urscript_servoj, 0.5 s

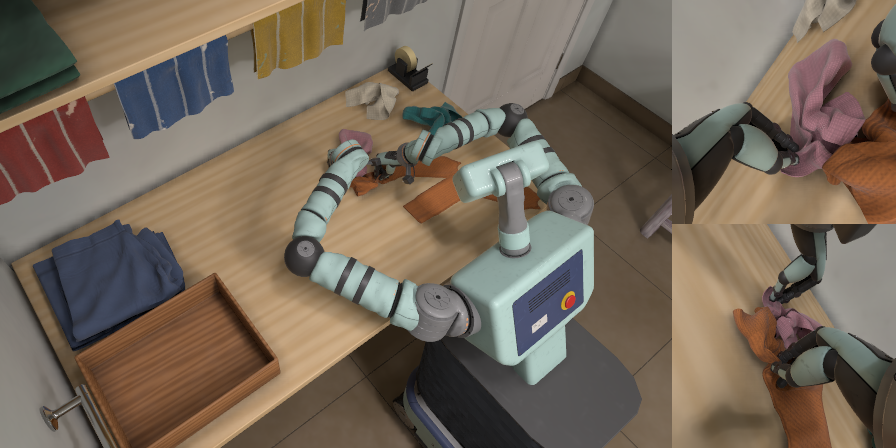R joints 112 47 -65 110 91 -99 99, 588 7 815, 2 1 -100, 94 33 2, 0, tips 19 44 101, 20 55 108, 4 32 99. L joints 113 61 -70 100 92 -85 81, 672 107 823, 1 0 -100, -98 21 -2, 0, tips 10 -29 104, 18 -39 104, 4 -40 105. Torso joints 42. Base. Camera -118 731 2052, 44 -35 -83, -60 -80 2
servoj([1.9503, 0.8270, -1.1312, 1.9232, 1.5879, -1.7362, 1.7320]) # right
rq_move(255) # right
set_thumb([0.019, 0.044, 0.101]) # right
set_index([0.020, 0.055, 0.108]) # right
set_middle([0.004, 0.032, 0.099]) # right
servoj([1.9681, 1.0701, -1.2165, 1.7383, 1.6134, -1.4882, 1.4059]) # left
rq_move(255) # left
set_thumb([0.010, -0.029, 0.104]) # left
set_index([0.018, -0.039, 0.104]) # left
set_middle([0.004, -0.040, 0.105]) # left
set_torso([0.042])
set_base([0.000, 0.000, 0.0000])

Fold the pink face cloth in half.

servoj([1.9433, 0.8221, -1.1405, 1.9167, 1.5898, -1.7376, 1.7277]) # right
set_thumb([0.018, 0.067, 0.086]) # right
set_index([0.014, 0.018, 0.092]) # right
set_middle([0.004, 0.031, 0.099]) # right
servoj([1.9629, 1.0930, -1.2069, 1.7368, 1.6272, -1.4823, 1.3784]) # left
set_thumb([0.017, -0.064, 0.085]) # left
set_index([0.014, -0.017, 0.090]) # left
set_middle([0.004, -0.030, 0.098]) # left
set_base([0.000, 0.000, 0.0005])
